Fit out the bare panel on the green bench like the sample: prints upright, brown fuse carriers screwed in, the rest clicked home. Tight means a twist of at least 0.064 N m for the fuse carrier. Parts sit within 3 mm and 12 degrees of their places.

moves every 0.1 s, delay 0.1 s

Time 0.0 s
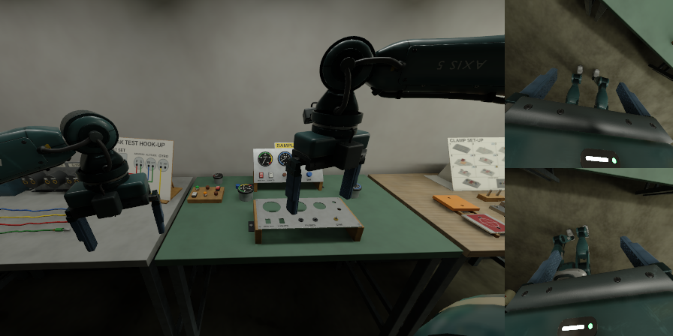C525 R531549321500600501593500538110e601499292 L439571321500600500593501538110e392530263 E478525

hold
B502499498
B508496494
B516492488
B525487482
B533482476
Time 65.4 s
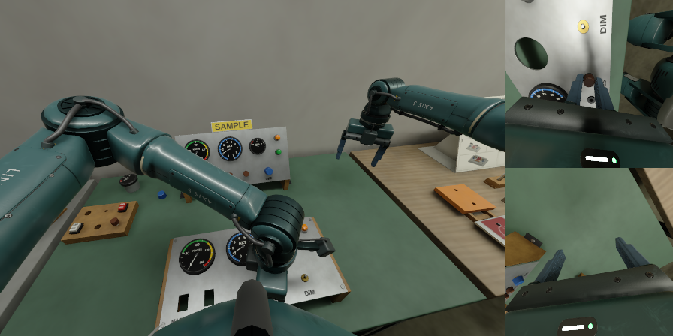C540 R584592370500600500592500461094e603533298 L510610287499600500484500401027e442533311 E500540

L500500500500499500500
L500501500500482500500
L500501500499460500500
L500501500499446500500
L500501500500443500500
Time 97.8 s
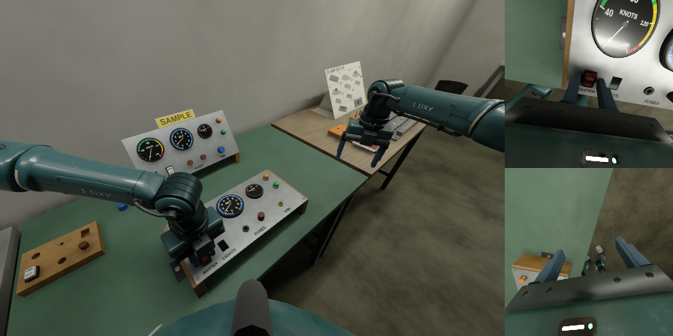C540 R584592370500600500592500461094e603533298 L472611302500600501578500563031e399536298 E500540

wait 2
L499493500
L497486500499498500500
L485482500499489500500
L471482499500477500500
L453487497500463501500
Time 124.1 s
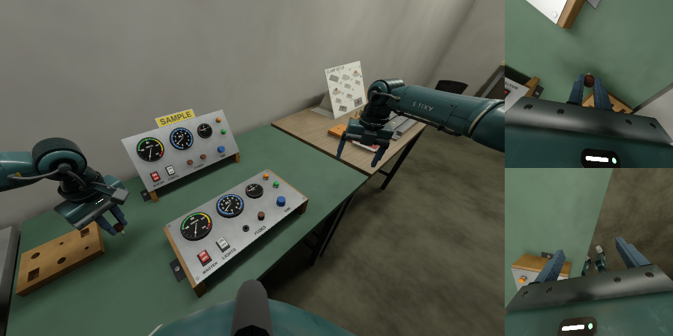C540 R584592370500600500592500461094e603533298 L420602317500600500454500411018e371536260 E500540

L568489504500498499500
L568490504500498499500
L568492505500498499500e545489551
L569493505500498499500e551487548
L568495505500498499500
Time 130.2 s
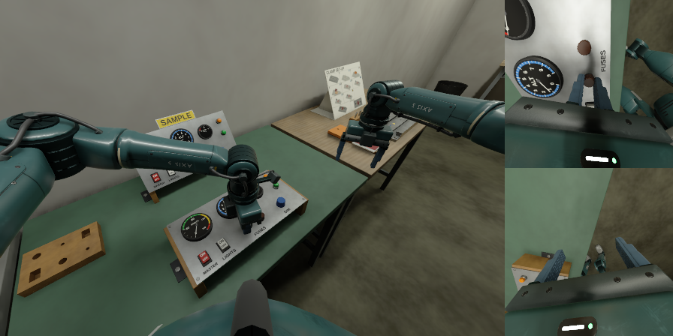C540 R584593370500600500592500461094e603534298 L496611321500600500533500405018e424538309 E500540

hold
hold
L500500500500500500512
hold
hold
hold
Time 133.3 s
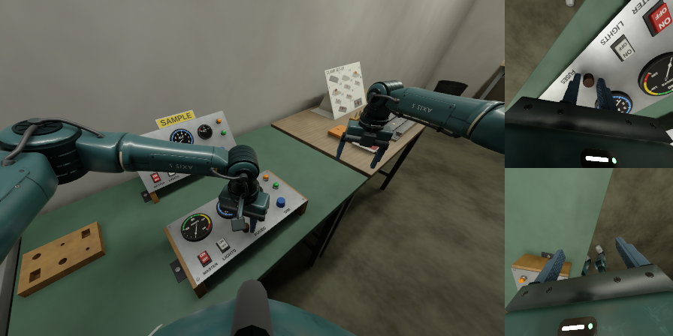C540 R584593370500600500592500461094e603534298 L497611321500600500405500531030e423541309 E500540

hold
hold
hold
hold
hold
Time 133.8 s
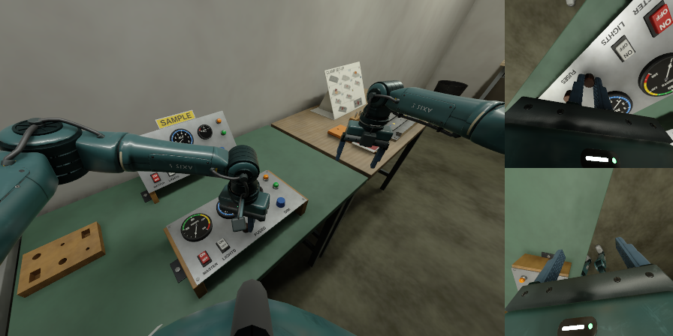C540 R584593370500600500592500461094e603534298 L497611321500600500405500531018e423541309 E500540

hold
L499500500500508500500
L499500500500518500500
L499500500500532500500
L499500500501545500500e499497500
L499500500501553500500
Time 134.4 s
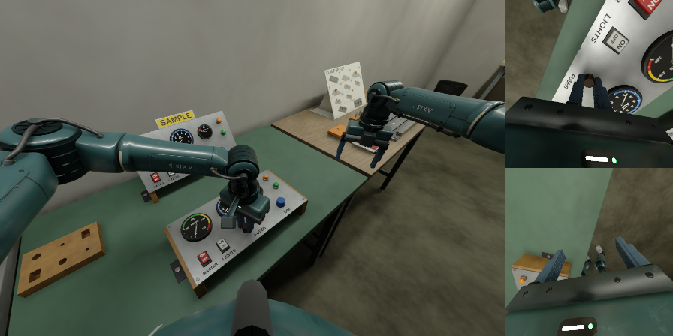C540 R584593370500600500592500461094e602534298 L497611321500600500420500559018e423541309 E500540

L499500500501554500500
L499500501501553500500
L499500501501553500500
L498500501501554500500
L498500501501555500500
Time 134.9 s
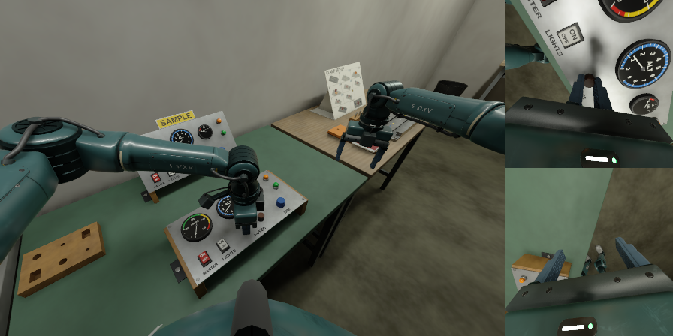C540 R584593370500600500592500461094e602534298 L497611321500600500501500600018e423540309 E500540

L498500501501554500500
L499500502501553500500e500496500
L499500502501554500500
L499500502501554500500
L499500502501553499500
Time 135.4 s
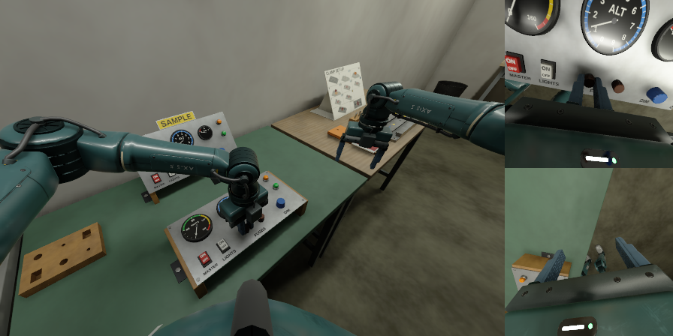C540 R584594370500600500592500461094e603534298 L497612321500600500583501556018e424540309 E500540

L499500502501554499500
L499500502501554499500
L499500502501554499500
L500500502501553499500
L500499502501552499500
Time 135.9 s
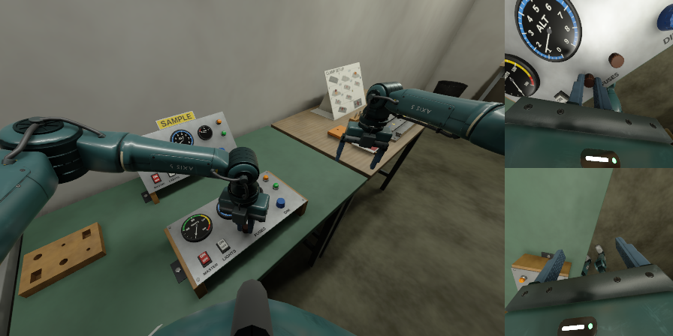C540 R584594370500600500592500461094e602534298 L496612321499600499594500465018e424540309 E500540

L500499502501545499500
L500499502501534499500
L500499502501519499500
L500499502501508499500
hold
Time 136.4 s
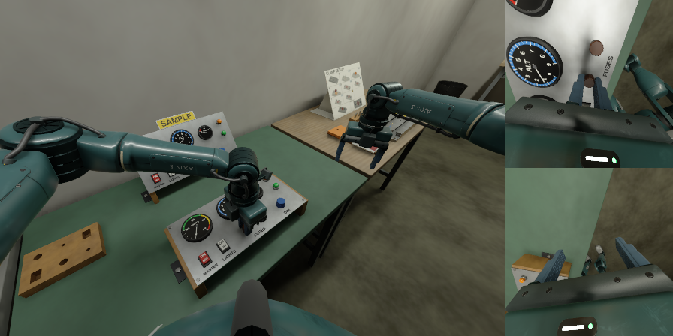C540 R584594370500600500592500461094e603534298 L496612321499600500559500419018e424540309 E500540

hold
L501499502500500499514
hold
hold
L500500500
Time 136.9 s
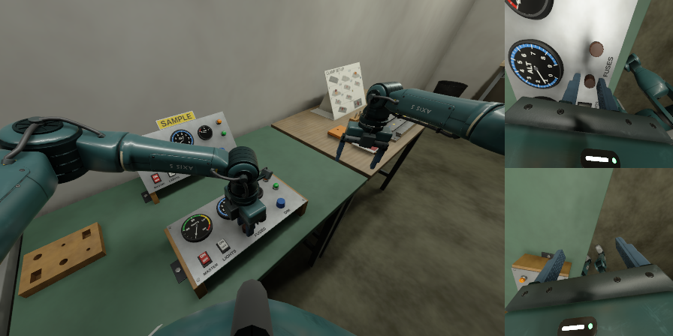C540 R584594370500600500592500461094e603534298 L496612321500600500558500419032e424540309 E500540

hold
hold
L500492500
L498483500
L487475499501498500500
L473471497500495500500
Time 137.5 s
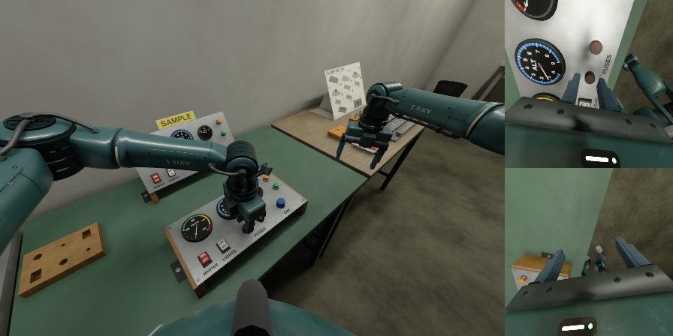C540 R584594370500600500592500461094e603534298 L496608321500600500558500419032e423538309 E500540

L458468495500492500500e459478482
L449467494500491500500
L446470493500490501500
L449472494500490501500
L460480495499491500500
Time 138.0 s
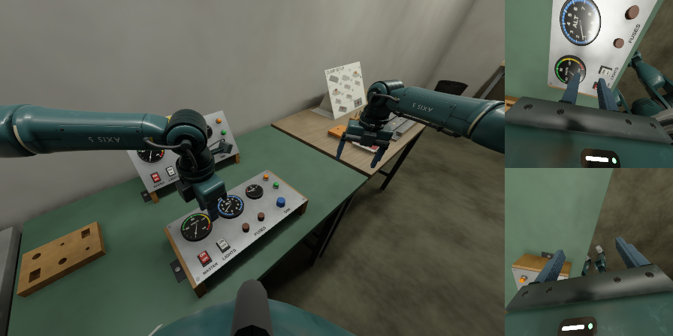C540 R584593370500600500592500461094e603534298 L472590319500600501570501428032e402528299 E500540

L472486497499494500500
L486494498
L495498499500499501500
hold
hold
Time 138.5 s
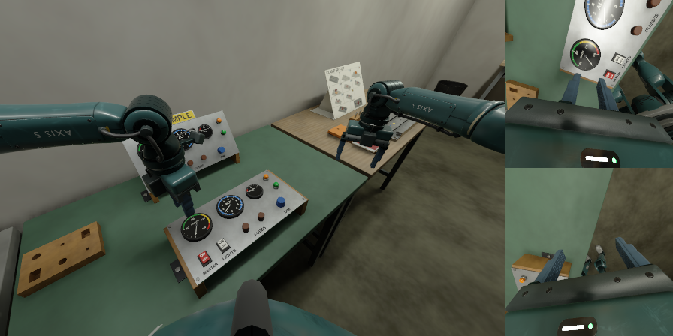C540 R584593370500600500592500461094e603534298 L462585317500600500575500434032e391527290 E500540

hold
hold
hold
hold
hold
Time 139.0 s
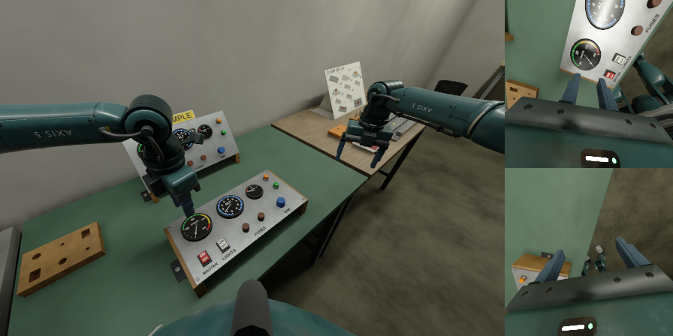C540 R584593370500600500592500461094e603534298 L462585317500600500575500434032e391527290 E500540

hold
hold
hold
hold
hold
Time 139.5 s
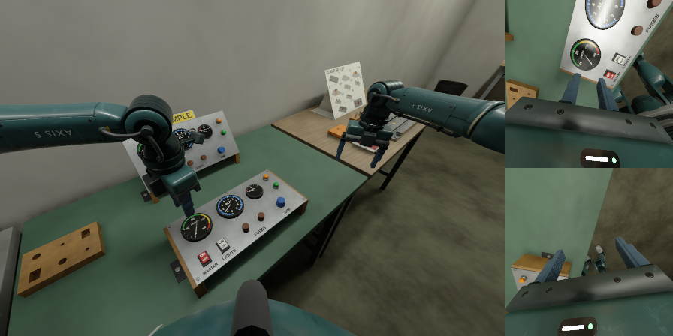C540 R584593370500600500592500461094e603534298 L462585317500600500575500434032e392527290 E500540

done
